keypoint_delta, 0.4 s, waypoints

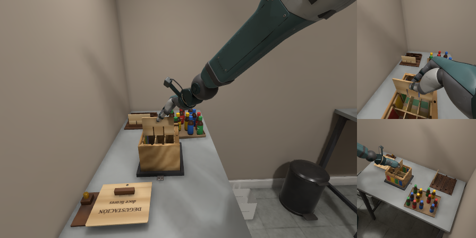R -72 263 583, -67 74 1, 5 3 100, 0, tips 15 38 125, 17 53 126, 7 44 70. Base. Camera 1254, 0 42 91, 100 1 0

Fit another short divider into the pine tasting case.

R500511500t501504499i500496499m500500501 B500500500
